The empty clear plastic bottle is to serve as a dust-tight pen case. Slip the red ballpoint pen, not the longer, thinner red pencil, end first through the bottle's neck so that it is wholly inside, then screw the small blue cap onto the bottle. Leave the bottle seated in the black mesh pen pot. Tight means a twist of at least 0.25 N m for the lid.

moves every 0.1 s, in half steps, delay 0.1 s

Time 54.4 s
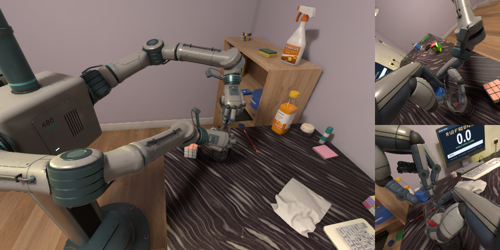C537 R543620392543550575587500450051t518512623i521576623m505580623r489578620l472572607e449574304 L541602393500600500498500600019t519472622i523441622m506435623r492471564l483469556e467557454

L504502501502510500500
L504502501502510500500
L504502502500510500500
L504502502
hold
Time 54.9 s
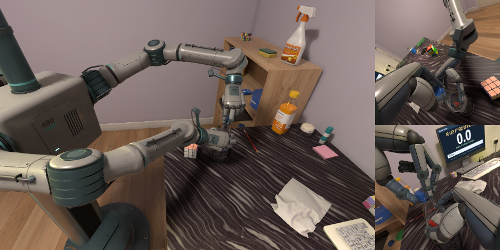C537 R543620392543550575587500450051t518512623i521576623m505580623r489578620l472572607e449574304 L541602393500600500507500600018t519471622i523441622m506435623r492471564l483469556e469557452

hold
R502502500500500500500
hold
hold
Lt489478490i500505498m500513494
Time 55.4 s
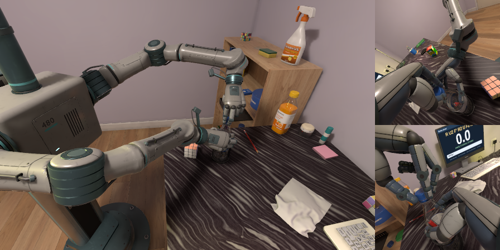C537 R543620392544550575586500450051t518512623i521576623m505580623r488578620l472572607e449574304 L541602394500600500506500600018t519471621i523441622m506435623r492471564l483469556e469557452

R500500500500500500500
hold
hold
Rt492523494i500484498r500496500 Lt490480492m500516494
hold
R498504502t495512498i500492499m500495499r500498500 Lt494490497i500502500m500508498r500500499
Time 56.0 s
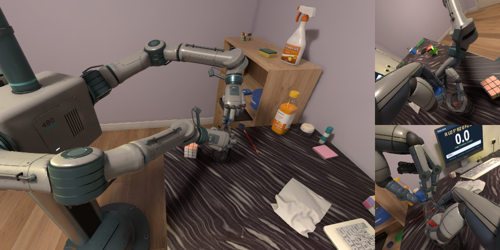C537 R543620392544550575586500449051t518512623i521576623m504580623r488578620l472572607e449574305 L541602394500600500506500600017t518470621i524442622m506433623r492471564l483469556e469557452

R496508503500494500500t501500500i499500500m500499500r501500500 Lt500499500i500499500m500499500r500500499l500501500
R496510503t500498500i500502500m500502500r501502500l500502500 Lt500502500i500498500m500498500r499500500l500500499
R498510502498496500500t499496500i499503500m500503500r500503500l500504500 Lt499503500i500495500m500496500r499500500l500499500
Rt498491499i499511499m500509499r500510500l500514498 Lt497510500i501487501m500490500r500500503l500500502
R500504502t497480498i499523496m500521499r499524499l499524493 Lt496516500i500483501m500489500r500499507l500500508
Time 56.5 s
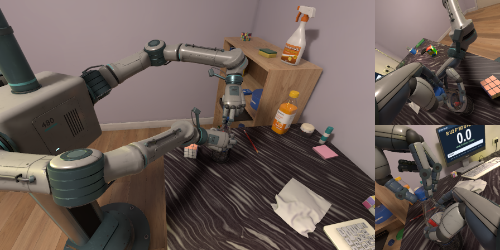C537 R543621393542550575587500451060t518508623i521582623m504585624r488582620l472576607e449574304 L541602394500600500507500600024t519473621i524438622m506430623r491471565l483469556e469557452

Rt497484499i500523495r500519499l500520493 Lt496513500i500486501r500499505l500500510
Rt498491499i500511497m500510499r500509499 Lt498506500i499492500l500500508
Rt499499500i500501500m500502500r500503500l500505497 Lt499500500r500499503l500499506
Rm500499500 Lr500499503l500499506
Rl500501500 Li500499500m501500500r500499503
